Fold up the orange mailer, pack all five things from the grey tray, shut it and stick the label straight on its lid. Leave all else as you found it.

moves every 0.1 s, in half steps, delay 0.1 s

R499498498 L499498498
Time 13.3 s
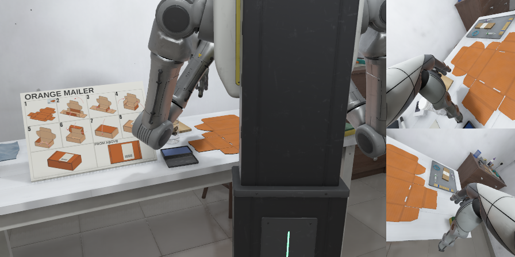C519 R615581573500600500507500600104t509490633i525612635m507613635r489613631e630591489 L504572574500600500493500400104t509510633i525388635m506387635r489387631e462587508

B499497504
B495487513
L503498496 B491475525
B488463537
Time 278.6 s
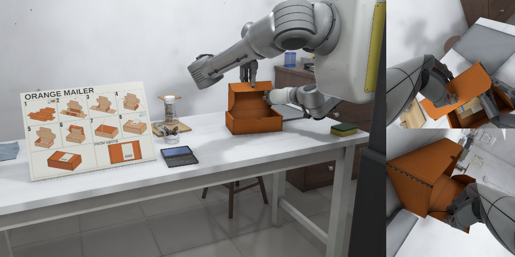C519 R580596629496520598400501496000t517541634i526554636m507555635r489554631e684557609 L558580631503597476513475404030t515471634i525426635m507426635r489426631e506551552

L510502493507498501500t500494500r500501500
R501492475t500501499i500503500m500501499r500502500 L508502494t500494500m500502500r500501499
R503484436t500501499i500503500m500502500r500503500 Lt500494499r500502499
R518478410t500499499i501509500m500505500r500506500e495526485 Lt500493499r500501500
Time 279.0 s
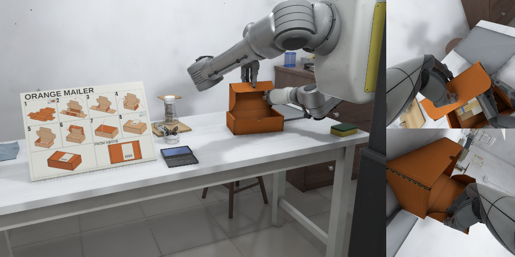C519 R581595625496520598400500495002t516537635i525554636m507556635r490555631e684559608 L560580630503598479514479403029t515472634i525427635m507427635r488428631e506552551

R542480414t499495499i501516500m500510501r500514501e515522486 Lt500493498i500502500
R570488443t499491500i500513498m500512501r499511500e546508488 Lt500493498
R593496476t499493500i499510499m499509500r499509500e578490490 Lt500493499
R605500494t500498500i499504500e596474490 Lt500493499
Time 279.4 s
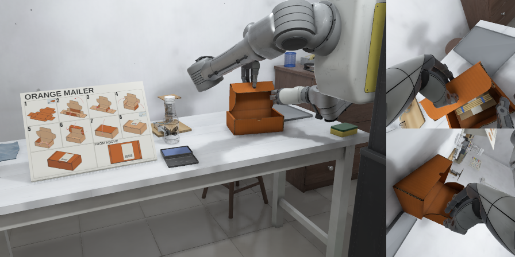C519 R589592611495521598400500495018t516533634i525567635m507566635r489567632e688561606 L560580630503598479513479403029t515472634i525427635m507427635r488428632e506552551

R609502499i500501501e603464486 Lt500493499
R585500500e580468486 L502506490510500502500t500492499i500501500
R542500499 L505510475522500504500t500492499
L506514463531500504500t500492499r500501500
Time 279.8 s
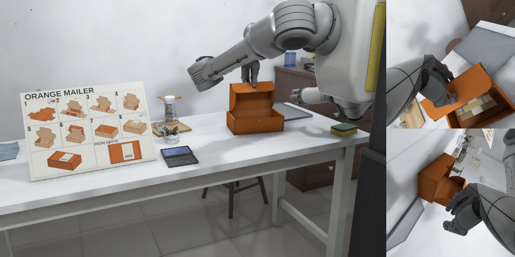C519 R610591611495520598400500495023t515531634i525570636m506570635r489571632e709554603 L560580629502599484514484402029t515473634i525427635m507427635r488428632e504554548

L504518460536500504500t500493498
L503522461536500504500t500493498e478544439
L503524462534498505500t500494498i500502499r500502499e483544439
L504528464534498505500t500494499m500501500e489548438
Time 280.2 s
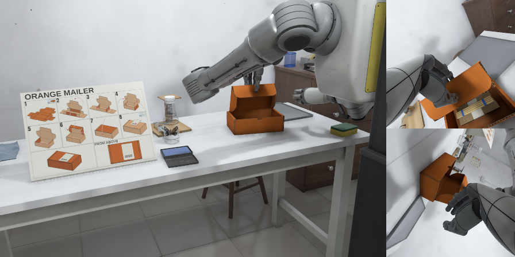C519 R611592611496520598400500495023t515531634i525570636m506570635r489571632e709555603 L561583622498600509514510401029t515472634i525427635m507427635r488428632e500563536

L505530466536500504500t500494499
L503532467536500504500t500493499r500501500
L502532468534500505500t500493499
L503534470534500505500t500494499
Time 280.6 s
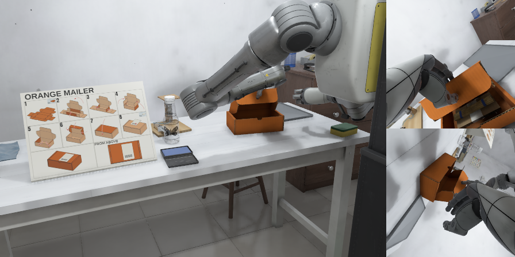C519 R611592611496520598400500496023t515531634i525570636m506570635r489571632e709555603 L562588616495594534513535407029t515472634i525426635m507426635r488428631e499574522

L504534473536500504500t500494499
L503536474536500504500t500494499e509540428
L502538477536500504500t500494499e510534432
L503542479536500504500t500494499e513534433
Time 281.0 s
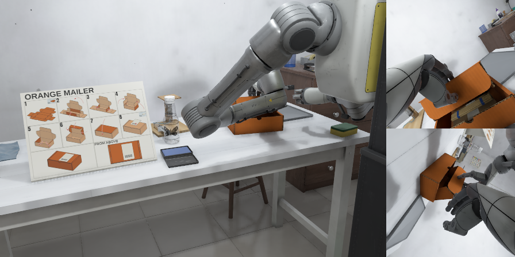C519 R611592611496520598400500496023t515531634i525570636m506570635r489571632e709555603 L562593612492584554512555417029t515471634i525426635m507426635r488428632e501581510

L503548479536500504500t500494499i499504500m500502499
L502542481527502504500t500494499
L502524490513502503500t500494499m500503499
Lt500494499i500504499
